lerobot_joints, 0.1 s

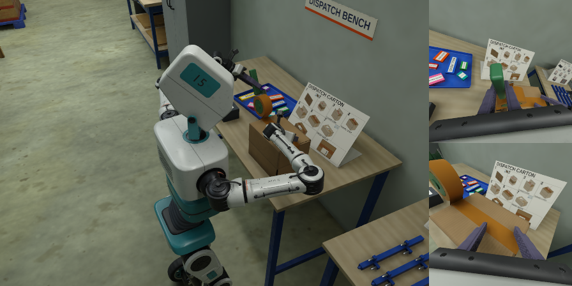R joints 98 25 -94 111 50 -61 68, 552 46 1080, 67 40 -62, 51 -86 0, 77. L joints 96 79 -69 105 96 -64 43, 556 341 1204, 71 -34 -61, 2 -86 50, 22. Torso joints 389. Base. Camera -279 -928 2074, 32 70 -64, 90 -44 -3
{"right_j1.pos": 97.9, "right_j2.pos": 25.3, "right_j3.pos": -93.6, "right_j4.pos": 111.1, "right_j5.pos": 49.9, "right_j6.pos": -61.0, "right_j7.pos": 68.3, "right_grip.pos": 60, "left_j1.pos": 96.1, "left_j2.pos": 78.5, "left_j3.pos": -68.9, "left_j4.pos": 105.1, "left_j5.pos": 96.1, "left_j6.pos": -63.5, "left_j7.pos": 42.8, "left_grip.pos": 17, "t1.pos": 389.4, "forward.pos": 0.0, "left.pos": 0.0, "turn_left.pos": 0.0}

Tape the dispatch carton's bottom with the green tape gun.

{"right_j1.pos": 97.4, "right_j2.pos": 24.8, "right_j3.pos": -94.3, "right_j4.pos": 110.2, "right_j5.pos": 51.0, "right_j6.pos": -61.0, "right_j7.pos": 67.7, "right_grip.pos": 60, "left_j1.pos": 94.9, "left_j2.pos": 80.2, "left_j3.pos": -67.9, "left_j4.pos": 101.5, "left_j5.pos": 101.0, "left_j6.pos": -62.7, "left_j7.pos": 38.0, "left_grip.pos": 0, "t1.pos": 388.8, "forward.pos": 0.0, "left.pos": -0.1, "turn_left.pos": 0.0}
